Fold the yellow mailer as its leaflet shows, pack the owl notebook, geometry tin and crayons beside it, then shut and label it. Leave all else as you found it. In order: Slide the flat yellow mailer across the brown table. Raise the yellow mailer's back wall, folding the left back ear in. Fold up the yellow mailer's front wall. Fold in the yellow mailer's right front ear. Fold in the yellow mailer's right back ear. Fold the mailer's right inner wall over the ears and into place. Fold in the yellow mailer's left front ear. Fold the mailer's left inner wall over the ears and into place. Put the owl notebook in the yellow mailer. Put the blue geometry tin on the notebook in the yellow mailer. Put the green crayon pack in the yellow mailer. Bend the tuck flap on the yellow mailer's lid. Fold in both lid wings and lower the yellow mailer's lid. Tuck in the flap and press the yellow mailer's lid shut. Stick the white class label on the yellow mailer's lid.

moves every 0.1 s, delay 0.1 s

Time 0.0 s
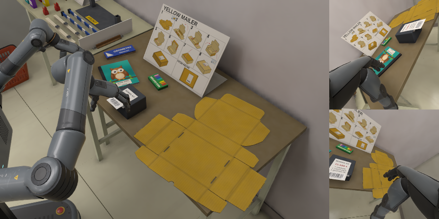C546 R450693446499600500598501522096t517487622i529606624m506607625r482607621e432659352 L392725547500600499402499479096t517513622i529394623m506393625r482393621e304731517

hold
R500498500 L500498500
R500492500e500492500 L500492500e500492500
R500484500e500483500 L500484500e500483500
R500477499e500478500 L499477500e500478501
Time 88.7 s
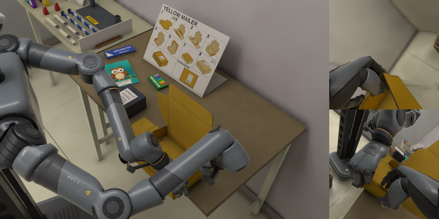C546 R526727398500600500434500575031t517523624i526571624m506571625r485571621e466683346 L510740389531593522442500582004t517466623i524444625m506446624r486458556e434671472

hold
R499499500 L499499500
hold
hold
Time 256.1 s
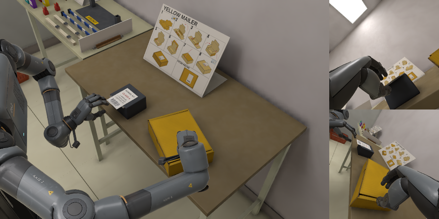C546 R514718416500598521500479598033t517522624i526572624m506572624r485572621e445672334 L435730480569541560469591473027t517475624i526431624m506432625r485431621e364716527

hold
hold
L500500501
L505501505e494500501
L511502510e489501501
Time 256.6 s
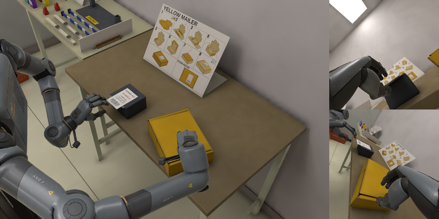C546 R514718416500598521500479598033t517522624i526572624m506572624r485572621e445672334 L436730481569541560469591473027t517475624i526431624m506432625r485431621e363716527

L513502512e487502501
L513502512e488502500
L512502511e488502499
L510502509e489502498
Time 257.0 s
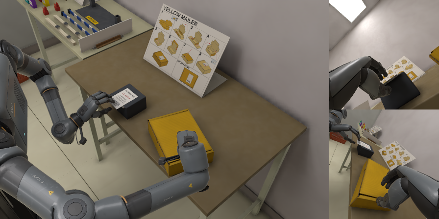C546 R514718416500598521500479598033t517522624i526572624m506572624r485572621e445672334 L442731486569541560469591473027t517475624i526431624m506432625r485431621e357717527

L505501505e493501499
Le498500500
hold
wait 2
Lt500497500i500502501m500504500r500504500
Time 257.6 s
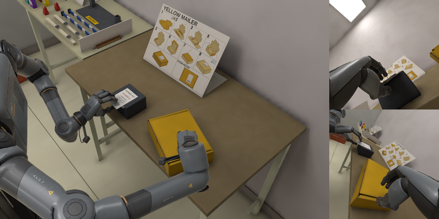C546 R514718416500598521500479598033t517522624i526572624m506572624r485572621e445672334 L443732488569541560469591473027t517475624i526431624m506432625r485431621e356718527

Lt500494500i500504501m500506500r501506500
Li500505500m500506500r501506500
Lt500495500i499507500m500506500r501506500
Lt500495500i499507500m500506500r501506500
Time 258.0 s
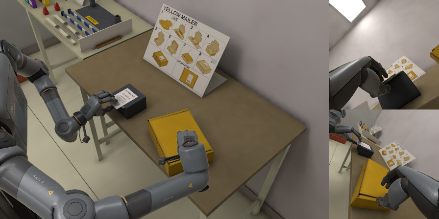C546 R514718416500598521500479598033t517522624i526572624m506572624r485572621e445672334 L443732488569541560469591473017t517470624i525436625m506437625r486437621e356718527

Lt500495500i499506500m500506500r501506499
Lt500495500i499507500m500506500r501506499
Lt500495500i499507500r501506500
Lt500495500m500501499
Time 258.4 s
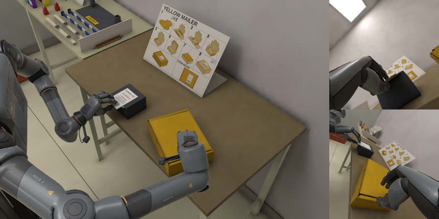C546 R514718416500598521500479598033t517522624i526572624m506572624r485572621e445672334 L443732488569541560469591473004t517464624i524443626m506443626r487444621e356718527

Lt500495500i500501499r500503500
Lt500497499i499506498m500504499
Lt501493497i499509497m500505499r500503499
Lt501488495i499512496m500506498
L501501500500500500500r500503499
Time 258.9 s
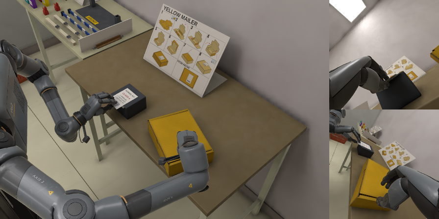C546 R514718416500598521500479598033t517522624i526572624m506572624r485572621e445672334 L443731488569541560469591473000t517461624i524446626m506445625r487447621e356718527

L500502500r500503499
R502500500 L500501500
R510500502 L501495501e493502499
R519500504 L502489502e489503498
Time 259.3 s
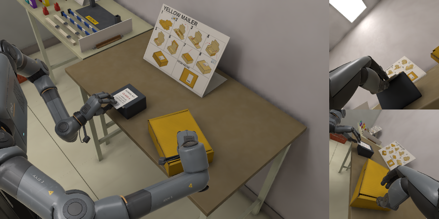C546 R514718416500598521500479598033t517522624i526572624m506572624r485572621e446673336 L443731488569540560470592473000t517460623i524446625m506446625r487448621e355718527

R527500506 L503484502e493500500
R531500507 L504481503e499497504
R526500505 L505477505
R517500503 L507474506
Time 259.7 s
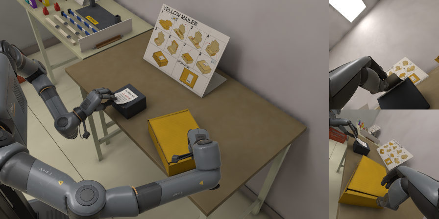C546 R525718418500598521500479598033t517522624i526572624m506572624r485572621e452673346 L445725489569541560469591473000t517459623i524448625m506447625r487450621e353718527

R508499501 L509466507
L511459508500501500500
R500500500 L517457503500504501500e516489510
L524458495500507501500e523490508
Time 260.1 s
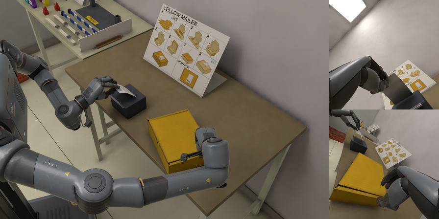C546 R530718419500598521500479598033t517522624i526572624m506572624r485572621e454673352 L450708492569542559468591473000t517459623i524448625m506446625r487450621e358713531

L531462486499510502500e527493502
L535469478499512503500e531496497
L537481471499511502500e535501489
L539493467499509501500e537505480
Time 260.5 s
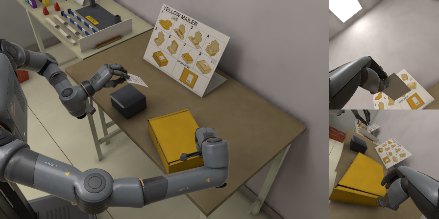C546 R530718419500598521500479598033t517522624i526572624m506572624r485572621e454673352 L464693485576545547461589478000t517459623i524448625m506446625r487450621e372712529

L540504463499506501500e538507473
L538513462499503500500e536507469
L536518462e533506466
L536519462e530504466
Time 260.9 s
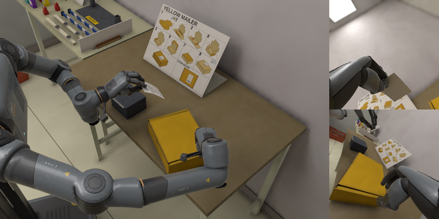C546 R530718419500598521500479598033t517522624i526572624m506572624r485572621e454673352 L481695468579546541459589479000t517459623i524448625m506446625r487450621e388715516

L536519462499503500500e528501466
L536518462499504501500e526498467
L537517462499506502500e524495469
L537515463498507502500e523492472
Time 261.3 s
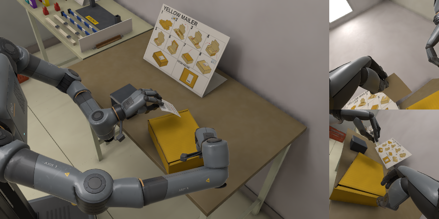C546 R530718419500598521500479598033t517522624i526572624m506572624r485572621e454673352 L495702453580546539458589480000t517459623i524448625m506446625r487450621e397715505

L532512468498507503500t503490496m500504498r500501500e522488478
L525509475499506502500e517489483
L513505486
hold
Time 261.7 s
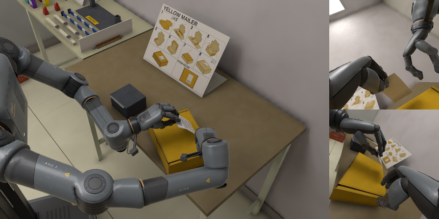C546 R530718419500598521500479598033t517522624i526572624m506572624r485572621e454673352 L510707438581550530454587483000t517459623i524448625m506446625r487451621e407710493

L500501500500501501500
hold
L500501501500500500500
hold
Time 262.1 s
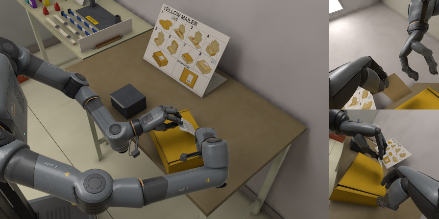C546 R530718419500598521500479598033t517522624i526572624m506572624r485572621e454673352 L510707438581550529453586483000t517459623i524448625m506447625r487451621e407710493

L500500500
R500500500
R501500500
hold
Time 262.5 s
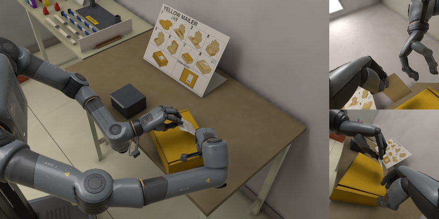C546 R530718419500598521500479598033t517522624i526572624m506572624r485572621e454674352 L510707438581550530453587483000t517459623i524448625m506447625r487451621e407710493

hold
hold
L499510500
R499500503499500500500 L497520499
R495502517495497500500 L494524498
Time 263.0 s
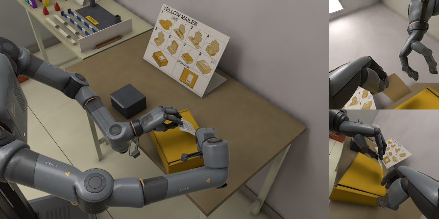C546 R530718419500598520500480598033t517522624i526572624m506572624r485572621e454673352 L510710438581550530453587483000t517459623i524448625m506447625r487451621e406711493

R491504534491494499500 L491522497
R489505543488492499500 L490521497499500502500
R487506544487492499500 L489521497498500505500
R487510537491494499500 L491521497497500508500
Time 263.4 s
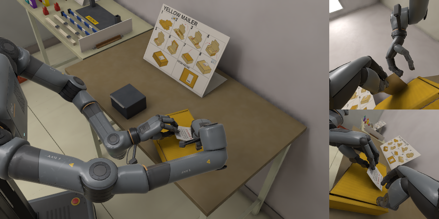C546 R526720433500600506490494599034t517521624i526571624m506572624r485572621e458670366 L506720436580552529451585482000t517459623i524448625m506447625r487451621e403715492

R487514527496497500500 L493518496496500510500e495504498
R491515516 L496511497497500507500
R495513509
R498513503 Lt502490497r500502499
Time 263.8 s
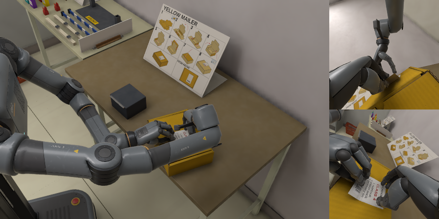C546 R521726443500600500486500599034t517521624i526572624m506572624r485572621e458672371 L503727435574561527442579479000t517460623i524448625m506447624r487450621e401716491

R499513501
hold
R500508499
Rt500503500i500499500
